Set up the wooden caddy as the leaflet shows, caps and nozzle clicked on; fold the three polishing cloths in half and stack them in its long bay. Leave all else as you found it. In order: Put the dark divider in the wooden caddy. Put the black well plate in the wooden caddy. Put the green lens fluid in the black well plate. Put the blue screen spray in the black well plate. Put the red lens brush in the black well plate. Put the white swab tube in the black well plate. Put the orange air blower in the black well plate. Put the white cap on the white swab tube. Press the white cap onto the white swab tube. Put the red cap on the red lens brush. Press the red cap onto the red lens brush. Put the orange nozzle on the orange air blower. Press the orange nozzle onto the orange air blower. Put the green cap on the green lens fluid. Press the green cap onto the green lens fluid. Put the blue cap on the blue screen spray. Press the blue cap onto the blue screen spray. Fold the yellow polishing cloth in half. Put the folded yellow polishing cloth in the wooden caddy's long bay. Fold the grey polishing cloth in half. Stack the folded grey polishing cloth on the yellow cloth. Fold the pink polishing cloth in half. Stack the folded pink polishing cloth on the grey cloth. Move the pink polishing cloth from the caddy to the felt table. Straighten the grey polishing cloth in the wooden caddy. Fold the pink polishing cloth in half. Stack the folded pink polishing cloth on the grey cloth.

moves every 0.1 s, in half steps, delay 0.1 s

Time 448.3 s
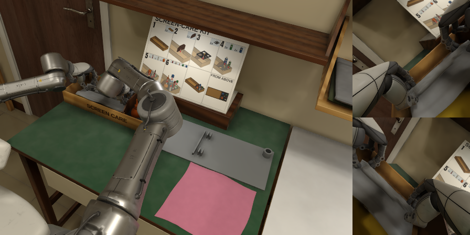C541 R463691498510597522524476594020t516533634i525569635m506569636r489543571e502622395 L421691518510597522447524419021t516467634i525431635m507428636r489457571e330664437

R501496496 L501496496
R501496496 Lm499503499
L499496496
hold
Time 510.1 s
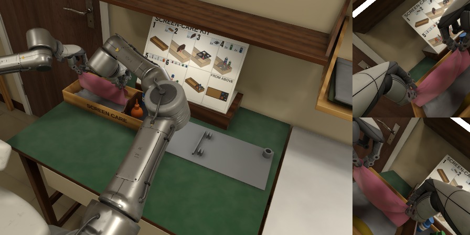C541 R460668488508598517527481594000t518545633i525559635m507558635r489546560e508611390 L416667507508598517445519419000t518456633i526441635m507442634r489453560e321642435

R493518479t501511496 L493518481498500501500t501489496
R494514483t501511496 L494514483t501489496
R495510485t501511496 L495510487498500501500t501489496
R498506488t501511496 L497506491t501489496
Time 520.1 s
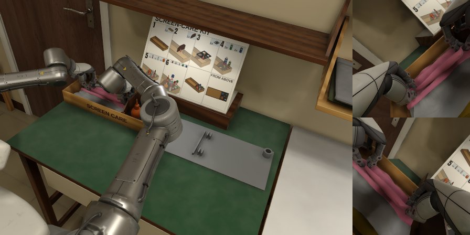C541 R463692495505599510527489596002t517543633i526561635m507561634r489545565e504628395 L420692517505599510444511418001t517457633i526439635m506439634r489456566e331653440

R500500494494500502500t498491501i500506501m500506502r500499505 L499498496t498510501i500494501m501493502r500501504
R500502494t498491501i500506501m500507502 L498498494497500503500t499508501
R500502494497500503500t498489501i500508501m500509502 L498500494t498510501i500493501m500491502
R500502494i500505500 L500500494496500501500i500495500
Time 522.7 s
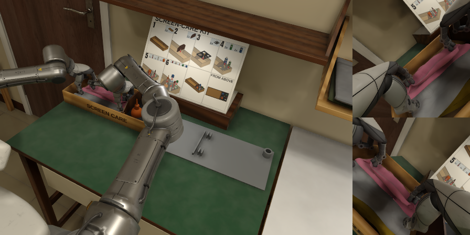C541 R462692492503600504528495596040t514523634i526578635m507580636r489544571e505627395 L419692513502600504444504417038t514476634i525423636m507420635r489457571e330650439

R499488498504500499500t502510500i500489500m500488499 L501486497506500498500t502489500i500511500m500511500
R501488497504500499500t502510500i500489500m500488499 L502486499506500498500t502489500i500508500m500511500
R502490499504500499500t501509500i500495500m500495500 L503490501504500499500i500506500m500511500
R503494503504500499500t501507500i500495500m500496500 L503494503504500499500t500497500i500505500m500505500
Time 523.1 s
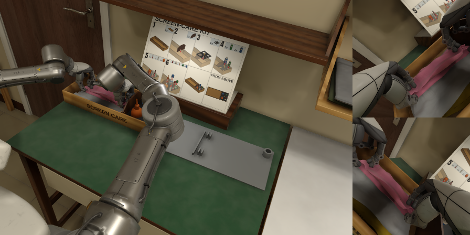C541 R462690492504600507528493596015t516535634i526565635m507566635r489544571e505625394 L419689514503600507444508417012t516463634i525435636m507434636r489457571e329649439

R504496505506500498500t500502500i500497500m500496500 L503496503506500498500i500502499m500501499
R503496503t500499500i499500500m501500500 L503498501t500495499i500504499m500502499r500500499
R503496503504498499500t500503499i499498499m500498499r500500499 L503498501504500499500t500501500i500501500m500501500r500500501
R503498503506500498500t501509498i499496499m500497499r500500497 L503498503504500499500t500497499i500502500m500502500r500500499
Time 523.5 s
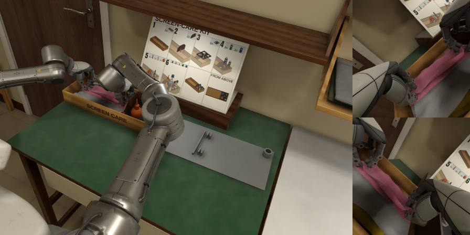C541 R462689493505599509527490596011t516537634i525564635m507564635r489544571e505625394 L419689515505599510444511418006t517460634i526439635m507437635r489457571e329650439

R506500504506500498500t501511497i499494498m499495498 L503498503506500498500t500501500i500499500r500500501
R503498503504500499500t500508498r500500497 L503496503506500498500i500499500
R503498503504500499500t500505498i500497499m500497499r500500497 L503496503
R503496503506500498500t500504499r500500497 L503498503504500499500
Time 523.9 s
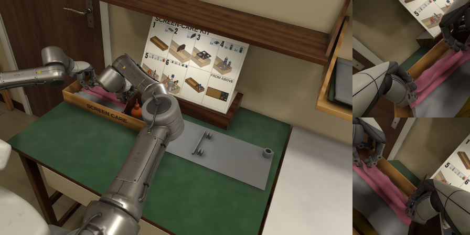C541 R463690495506599513527486595000t518545632i525560634m506560633r489544567e504625394 L420689516506599513445514418006t517461634i526438635m507438635r489457572e329651439

R503498503t500504499r500500497 L503498501506500498500
R503498503504500499500t500504498i499496499r500501497 L503498501505500496500
R503498503504500499500t500505498r500501497 L503498503503500497500
R505498502506500498500t500504498r500501497 L503500503504500499500
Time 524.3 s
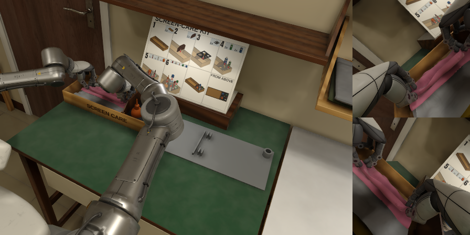C541 R464689496507599515527483595000t518544632i525560634m507559634r489545563e504625395 L420689517508598516445517418007t517461634i526438635m507438635r489457572e329652439

R505502502t500505498 L504502501
R503504501t500505498r500501498 L504504499502500499500
R502506499t500505498 L502504499
R501508497t500505498r500502499 L500506500
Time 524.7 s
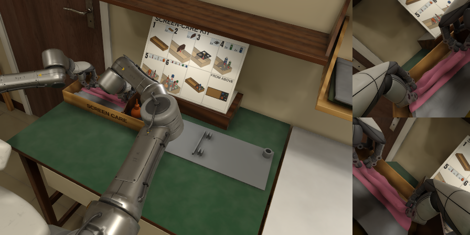C541 R464690497508598517527482595000t518544632i525559634m507559633r489545561e504625395 L421690518508598517445519419007t517461634i526438635m507438635r489457572e329653439

R501508497t500505499 L501506497
R501506497t500505499m500498500 L501506497
R502506499t500505499 L501504497
Rt500505499 L501504497
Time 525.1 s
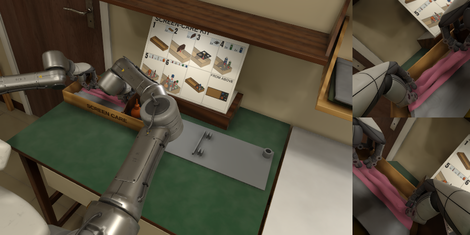C541 R464692497508598517526481595000t518544632i525560635m507559634r489547560e504627395 L421692518508598517445519419007t517461634i526438635m507438635r489457572e329654439

R503504497t500503499i500497499m500499500
Rt499501500m500501500r500499501 Lt500500501
Rt499499500i500498499r500499502 Lt500501501
Rt499498501i500499500m500501501r500499503
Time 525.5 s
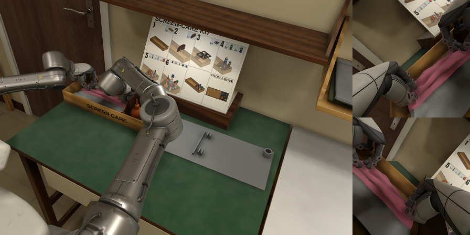C541 R464692497508598517526481595000t518545633i526560635m507560634r489546561e504627395 L421692518508598517445519419006t517460634i526438635m507438635r489457572e329655439

Rt499497501m500501501r500499503
R501502496t499498501r500499503
R500502494r500499503 L498500494
R499502490t499497501 L497500491
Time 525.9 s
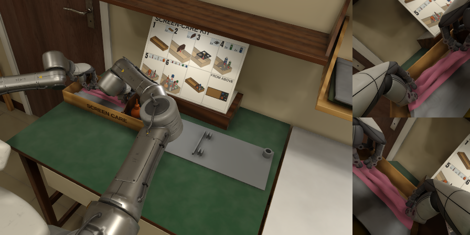C541 R464692497508598517526481595000t518545633i526560635m507561635r489545565e504627395 L421692518508598517445519419006t517460634i526438635m507438635r489457572e329655438

R498500488r500499502 L496500489
R497500486r500499502 L497500486t499503501
R497500484 L495500487
R495500485t499496501 L495500487t499504501
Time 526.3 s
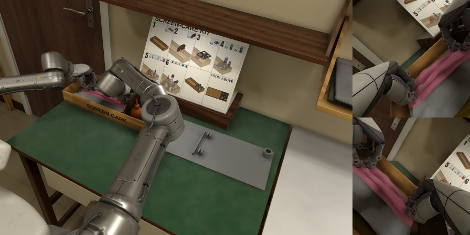C541 R463692495508598517527481595000t518544633i526560635m507561635r489544567e505626394 L420692516508598517445519419005t517459634i526438635m507438635r489457572e327655438

R495500487r500500501 L495500487
R499500490 L497500491t499505501
R499500492r500500501 L498498494t499506501
hold
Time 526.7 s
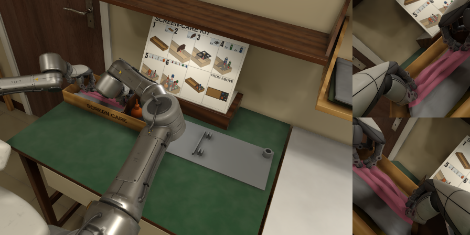C541 R463692494508598517527481595002t517542633i526560635m507561635r489544568e505625394 L419692514508598517445519419005t517459634i526438635m507438635r489457572e326655437

L499500496t499506501
hold
Lt499506501
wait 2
Rr500500501
hold
R501500497496500501500 L501500497496500501500t499506501
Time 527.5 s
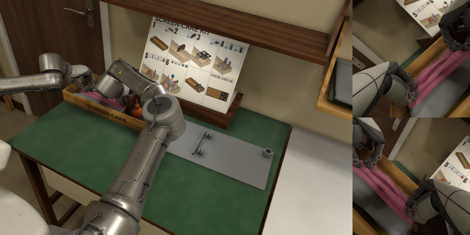C541 R462692493508598517527481595002t517542633i526560635m507561635r489544569e505625394 L419692514508598517445519419006t517461634i526438635m507438635r489457572e326655437

R501502497493500505500 L502500499493500505500
R501502497486500507500 L503500501487500507500t499506502
R502502499482500509500 L501502502484500508500t499504501r500500499
R502504499486500507500 L500500500486500507500t500499500
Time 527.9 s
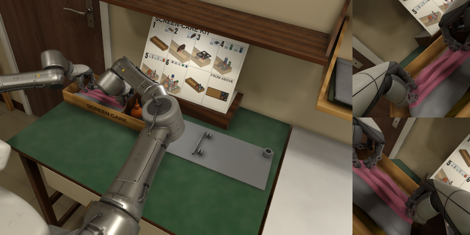C541 R463692493504600508527491596003t517542633i526560635m507561635r489544570e504627395 L419692514505600509444510417008t516462635i526438635m507438635r489457572e329652439

R501504497491500505500 L501500497489500506500i500501500r500500498
R501504496494500502500 Lt500499500
hold
hold
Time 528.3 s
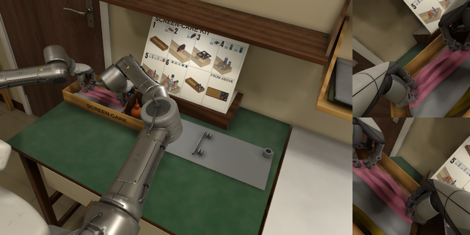C541 R463692494502600504527495596003t517542634i526560635m507561635r489544570e504628395 L419692514502600504444504417006t517461634i526438635m507438635r489457570e331651440

Lm500501500
hold
R501504497t499498500i500501500m500501500 Lm500500501
Rt499496501i500503501m500502501r500500501 L502500499t500502500i500498500m500498501r500500501
Rt499495501i500504501m500503501r500500502 Lt500503500i500497500m500497500
Ri500504500m500504501 Lm500497500
Rt499495501i500504500 Li500498500m500497501r500500501
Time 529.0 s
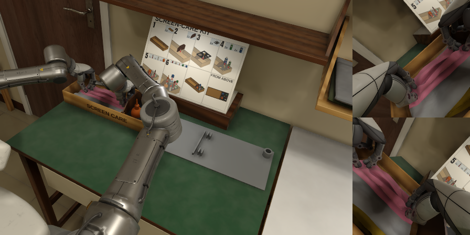C541 R463692494502600504527495596006t517540634i525562635m507562634r489544571e504628395 L419692514502600504444504417009t516462634i526436635m507438634r489457571e331651440

Ri500504500m500504501 Lt499503500i500497500m500495501
R502502499t499493501i500506501m500506502 L500500500t499504500i500496500m500494501
Rt499492501 L501500502t499505501m500494502
R503504501t498489500i500506500m500509502 L503500501t499506501i500495501m500493502
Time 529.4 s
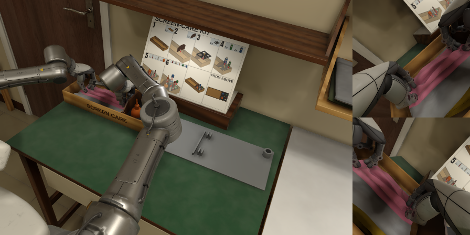C541 R463692494502600504527495596011t516538634i525567635m506564634r489544571e503628395 L419692514502600504444504417014t516464634i526433635m507434634r489457571e332651440

R504504501t499492500i501504500m501508502 L503500501t499506501i500495501m500493502
R504504501t498490500i501506500m501511502 L501500504t499508500i500496500m500491501
R504504501t498491501m501510502 L501500504m500492501
Lt499506500
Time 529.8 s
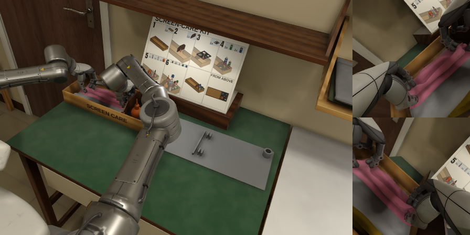C541 R463692494502600504527495596024t515531633i526572635m507571635r489544571e503629396 L420692515502600504444504417025t515470634i525429635m507428635r489457571e332651440

R502502499t499495501m500504501 Li500501500
Rt500499501i499499500m500499500r500500499 Lt500499500i500501500m500499500r500500499
Rt500500501m499497500 Lt500498500
Rt500501500r500500498 Lt500498500m500501500
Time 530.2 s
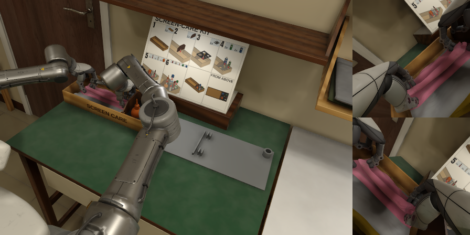C541 R463692495502600504527496596027t515530634i525573635m507574635r489544571e503629396 L420692515502600504444504417026t515471634i526429635m507427635r489457571e332651440

Ri500499500 Lt500498500r500500499
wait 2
R501504496t500499500 L501500496i500499500m500499500
R500504494m501500500r500500501 L500500494t500501500r500500501
R499504492t499495501i500504500m500504500r500500502 L498500494t499505500i500495500m500497500
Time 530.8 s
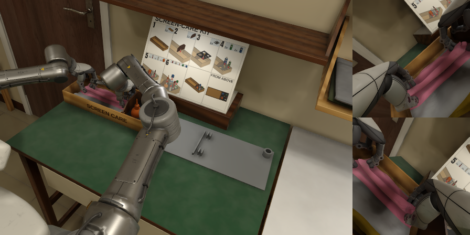C541 R463692495502600504527495596026t515531634i525573635m507573636r489544570e503629396 L420692515502600504444504417025t515469634i526428635m507427635r489457570e332651440

R499504490t499497501i500501500m500501500 L497500492t500503500i500499500m500500501
R499502490t499492501i500504500m500503500 L497500492t499506500i500496500m500497500r500500501
R499502490t499492501i500501500m500501500 L497500492m500498500
R499504490t498488501i500505500m500504500 L499500492t499508500i500495500m500495500
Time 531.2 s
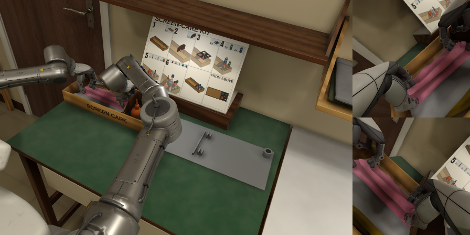C541 R463692494502600504527495596029t515531633i525576635m507576635r489544571e504628395 L419692514502600504444505417033t515474634i526424635m507424635r489457571e331651440

R499504490t498489501i500502500m500502500 L499500492t499506501i500498500m500497501
R497502491t497485501i500505500m500505500 L497500492t499508501i500495500m500494501
Rt497481500i500507500m500508500 L498500494t499505500i500493500m500492500
R499504492t497480500i500506500m500509500 L500500494
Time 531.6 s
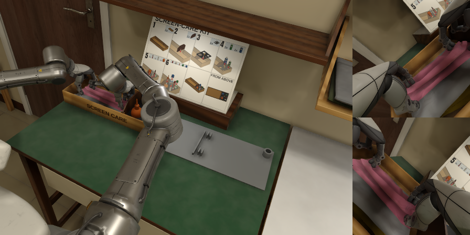C541 R462692493502600504527495596038t514525634i525580635m507579635r489544571e504628395 L419692513502600504444505417045t513480634i526420635m507419635r489457571e330651439

R500504494t497483500i500502500m500505500 Li500498500m500494500
Rt498486500m500499500
Rt499497501m500499500 Lm500498501
Rt500503500r500500499 Lm500499501
Rt500504500m500501500 Lm500500501
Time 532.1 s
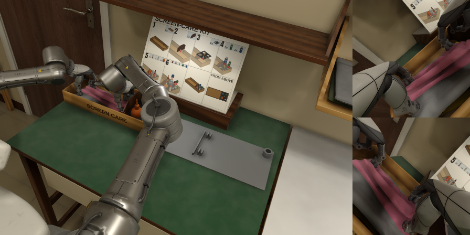C541 R462692492502600504528496596052t513516634i525584635m507585635r489544571e504628395 L419692513502600504444505417050t513482634i526416635m507414635r489457571e330651439

Rt500503500
Rr500500499 Lt500502500
R501502497 L502498499
R501498497t500500501r500500501 L502496499t500501500
R501496497t500503500i500496500m500496500 L502492499t501496500i500504500m500504500
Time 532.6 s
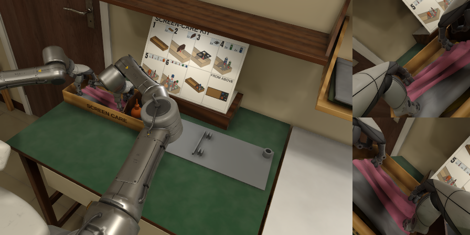C541 R462692492502600503527496596050t513518634i525584635m507585635r489544570e504628395 L419692513502600504444505417051t513483634i526416635m507415635r489457571e330651439

R501492496t501504500i500495500 L499488498t501492500i500507500m500508500
R500490494t501505500i500495500m500496500 L499486498t502489500i500510500m500510500
R500488494i500497500m500496500 L501488497t502490500i500505500m500511500e505492502
R501490496t500499500i501500500m500499500 L502490499t500498500i500505500m500505500e508494504
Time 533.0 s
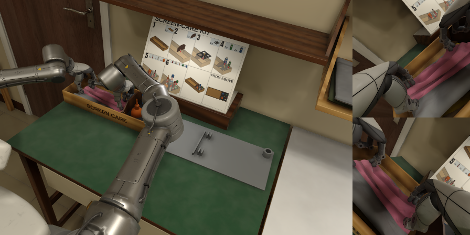C541 R462691492502600504527496596040t514523634i525578635m507580635r489544571e505626395 L419690513502600504444504417031t515473634i526426635m507425636r489457571e330649439

R501494496t500503500i500497500m500498500 L503492501t500498500i500504500m500504500e510496505
R498496494t500501500i500499500 L503494503t500502500i500501500m500501500
Rt500502500m500499500 L503496503t500496499i500501499m500503499r500500499
Rt500499500 L503498503t500499500i500501500m500501500r500499500
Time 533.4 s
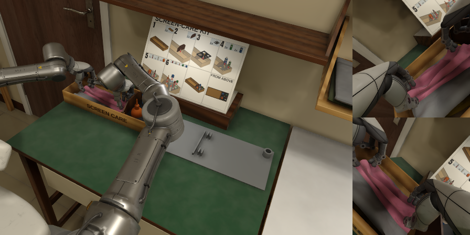C541 R461690491502600504527496596038t514524634i526577635m507579635r489544571e505626394 L419690514502600504444504417027t515472634i526428635m507429635r489457571e331649440

R501498496t500499500i500501500m500499500 L503498501502500499500t500501500i500501500r500499500
R500498494502500499500t500501500 L503498501t500497500i500502500m500502500r500500499
R500498494t500501500 L503498501t500500501i500501500m500499500r500501500
R500498494 L505498502t500499500m500501499
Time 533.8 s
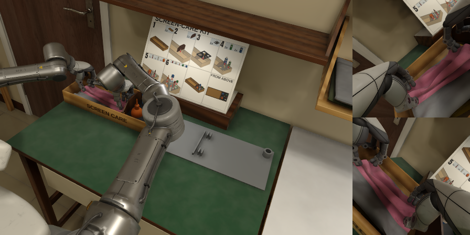C541 R461690491503600505527495596037t514524634i526577635m507578635r489544571e505626394 L419690515502600505444505417023t515470634i526430635m507430635r489456571e331649440

R501500496 L505500502i500499500m500498500r500500501
R501502496 L503504501t500499500m500499500
R501504496 L499504498
R501506497 L499506498
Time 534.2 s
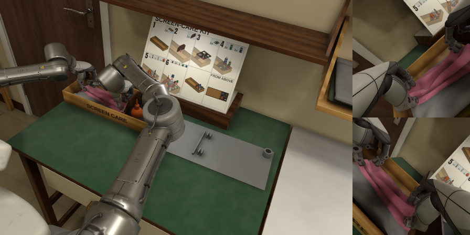C541 R461691490503600505527495596037t514524634i526578635m507578635r489544571e505626394 L420691516502600504444505417024t515470634i526429635m507429635r489456572e332649440

R501506497 L499506498
R501506497 L501506497
L501502497
R501502497
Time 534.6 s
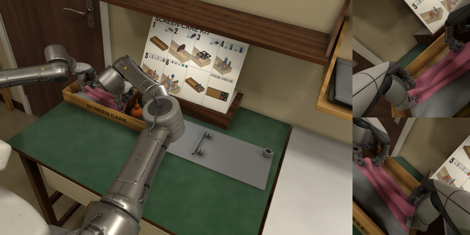C541 R461692490503600505527495596037t514525634i526578635m507578635r489544571e505626394 L420692516502600505444505417024t515469634i526429635m507429635r489456572e332650440

L501500497
hold
Rt500499500
Ri500499500
Li500499500
Rt500504500i500498500m500498500r500500499 Lt500495499i500501500m500502500r500500499
Rt500507499i500497499r500500497 Lt501493498i500503499m500503499r500500497
Rt500507499m500497499 Lt500493498
Rt500506499i500497499r500500497 Lt500496499r500500497
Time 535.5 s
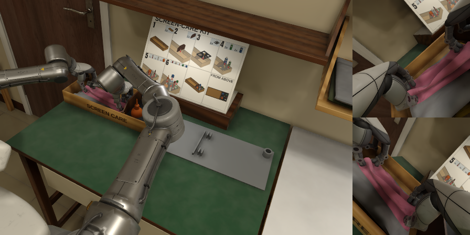C541 R461692490503600504527495596031t515528634i526575635m507576635r489544569e505627394 L420692516502600505444505417017t516465633i526431635m507431634r489456570e332650440

Rt500504499r500500497 Lt500498500r500500497
Rt500503499m500498500r500500497 Lt499499500r500500497
Rt500502500r500500497 Lt499499500r500500497
Rt499502500i499499500r500501497 Lt499499500m500501500r500499497
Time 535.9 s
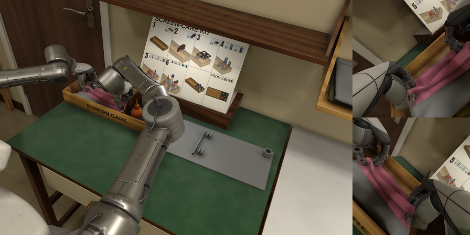C541 R461692490503600504527495596025t516532633i526573634m507574634r489544566e505627394 L420692516502600505444505417015t517463633i526432634m507432634r489456566e332650440

Rt499502500 Lt499499500r500499497
Rt500502500i500498500m500499500r500501498 Lt499499500i500501500
Rt500502500r500501498 Lm500501500r500499498
Rt500502500m500498500r500501499 Lt500498499
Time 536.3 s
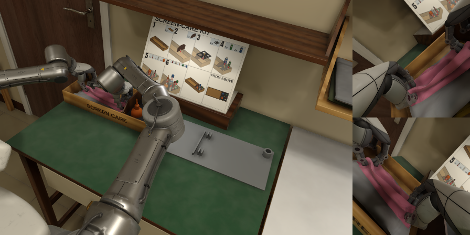C541 R461692490503600505527495596023t516533633i525571634m507573634r489546562e505627394 L420692516502600505444505417013t517462633i526432634m507432634r489455562e332650440

Ri500498500 Lt500498499
Rt500503499m500498500 Lt500498500m500501500
Rt500503499 Lt499499500i500501500
Rt500503499i500499500 Lt499500500
Rt500502500i500499500m500499500 Lt499499500m500502500
Rt499501500 Lt499499500
Rt499502500
Rt500502500i500498500m500498500 Lt500498500i500501501
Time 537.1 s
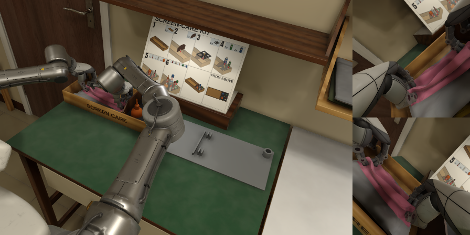C541 R461692490503600505527495596019t516535633i525570635m507571634r489546562e505627394 L420692516502600505444505417011t517461633i526433634m507434634r489455562e332650440

Rt500502500 Lt500498500
Rt500502500 Li499502500m500502500
Rt500503500i500498500m500498500 Lt500498499i499502499
Lt500497499i500502499m500503499
Rt500503499i500498500m500498500 Lt500498500
Rt500503499i500497500m500497500 Lm500502500
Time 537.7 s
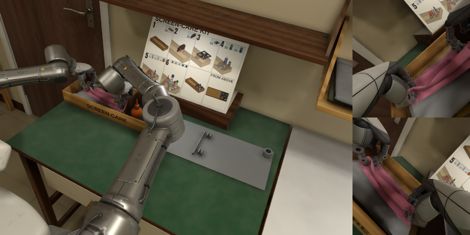C541 R461692490503600505527495596015t516537633i526568635m507569635r489546562e505627394 L420692516502600505444505417006t517458632i525436634m507436634r489455562e332650440

Rt500503499 Lt499499500
Li500501500
Rt500502500i499498499m500498499 Lt500498499
Rt500502500 Lt500498499
Rm500498499 Li500501500m500502499
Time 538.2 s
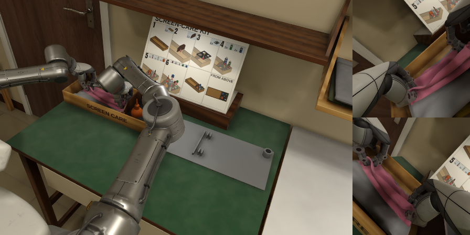C541 R461692491503600505527495596011t517539633i525565635m507567635r489546562e505627394 L420692516502600505444505417004t517457632i525437634m507436634r489455562e332650440

Lt499499500
Lt499500500
Lt499500500
Rt500505498i500497499m500497499 Lt500496499i499502500m500502499
Rt500509497i500495499m500495498r500500499 Lt500492498i499504499m499504499r500499500
Rt500509497 Lt500492498r500499499
Rt500506498r500501499 Lt500493498m500505499
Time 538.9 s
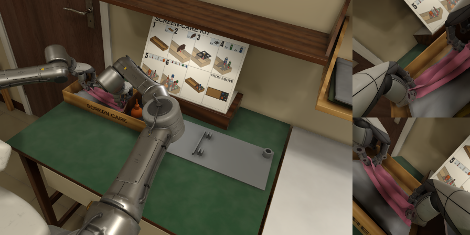C541 R461692491503600505527495596004t518543632i525563634m507564633r489546561e505627394 L420692516502600505444505417001t518455632i525438634m507438634r489454562e332650440

R501498496t500505498i499497499m500497499 L501498497t500493498i499504499
R501496497t500505498 L499496498t500493497m500505498
R501494497502500499500t500505498 L499492496502500499500t500493497i499505499
R501490497t500505498 L501488496t500493497m499505498
R501486497502500499500t500505498 L501486496502500499500t500492497
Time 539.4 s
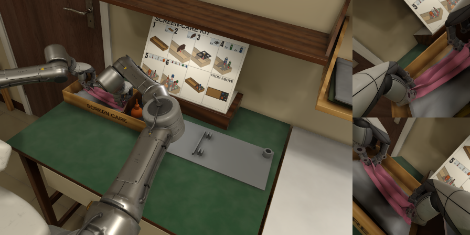C541 R461692490503600505527494596003t518544631i525563634m507563633r489547561e505626394 L420691516503600505444506417000t518455632i525438635m507439634r489454561e331650440

R501480497504500499500t500505499 L500480494504500499500t500492497i500505498
R501474497t499505499 L499474492t500492497
R501466497504500499500t500505499i500496499m499497500 L499466492504500499500t500492497
R502460499504500499500t500506498 L499460492504500499500t500492497
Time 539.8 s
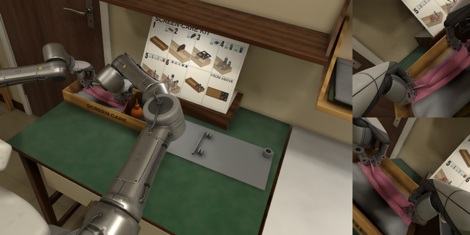C541 R461688491504600507527492596002t518545632i525563634m507563633r489547561e506623394 L419687515503600507444508417000t518455632i525439635m506439634r489454561e330648439

R502458499504500499500t500506498i500496499 L497458492504500499500t500492497
R499458498504500499500t500506498i499496499m500497499 L497458492504500499500t500492497
R499460498504500499500t500506498 L497460492504500499500t500492497
R502462499504500499500t500506498i499495499m500496499 L499460492504500499500t500492497
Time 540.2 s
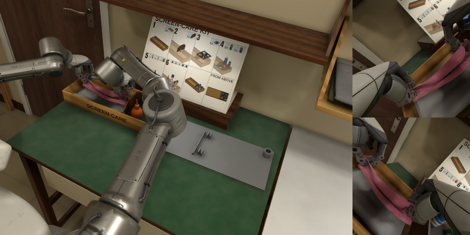C541 R461679491505599510527489596001t518545632i525562634m506562634r489547561e506619393 L419679514505599510444511418000t518455632i525439635m506439634r489454561e328645439

R502464499504500499500t500507498 L499464492504500499500t500492497
R501468497504500499500t500507498 L499470492t500492497
R501478497t500508497 L498478494502500499500t500492497
R501486497t500508497i499495498m500496498 L501484496t500492497
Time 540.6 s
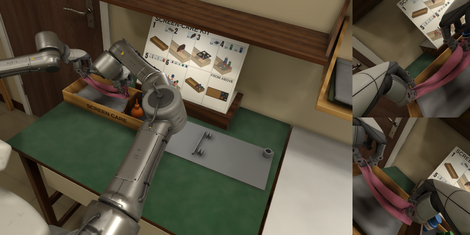C541 R461673491506599512527487595001t518544632i525561635m506562634r489547561e505615392 L418672513505599512445513418000t518455632i525439635m506439634r489454561e327643438

Rt500508497 Lt500492497
R501496497t500508497 L501496497t500492497
Rt500508497 Lt500492497
Rt500508497 Lt500492497
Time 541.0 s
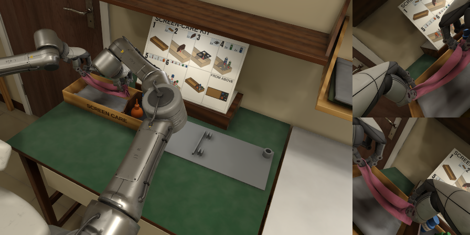C541 R461672492506599512527487595001t518544632i525561635m507561634r489547561e505615392 L418671513506599513445514418000t518455632i525439635m506439634r489454561e327642438

Rt500508497 Lt500492497
Rt500508497 Lt500492497
Rt500508497 Lt500492497e503496501
Rt500508497 Lt500492497
Rt500508497e498500505 Lt500492497e503494501
R501500496t500508497 Lt500492497
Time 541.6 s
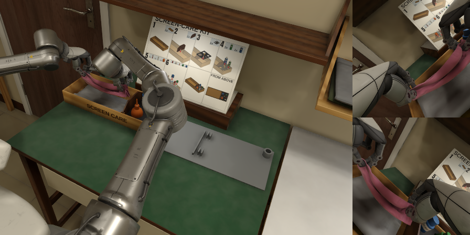C541 R461672492506599512527487595001t518544632i525561635m507561634r489547561e505615392 L418671513506599513445514418000t518455632i525439635m506439634r489454561e327641438

Rt500508497e498494505 L501498497t500492497e503494501
Rt500508497e498494505 Lt500492497e503494501
Rt500508497e498490505 L501498497t500492497e503488501
R501500497t500508497e498494507 Lt500492497e503490501
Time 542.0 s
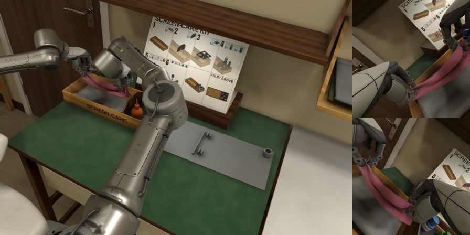C541 R461672491506599512527487595001t518544632i525561635m507561634r489547561e506612392 L418671513506599512445514418000t518455632i525439635m506439634r489454561e327639438

Rt500508497e496490508 Lt500492497e503488501
Rt500508497e496488508 Lt500492497e502486499
Rt500508497e496488508 Lt500492497e502486499
Rt500508497e496488508 Lt500492497e502484499
